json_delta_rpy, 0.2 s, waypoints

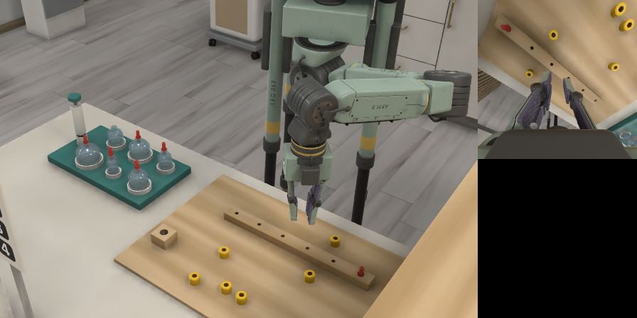R 678 55 117, 0 -1 -100, 34 -94 1, 21. Camera 1576 190 883, -78 -23 -58, -28 96 0

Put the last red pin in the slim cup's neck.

{"arm": {"position": {"x": 22.2, "y": 51.5, "z": -7.0}, "rotation": {"roll": 0.4, "pitch": -0.2, "yaw": 0.1}}}
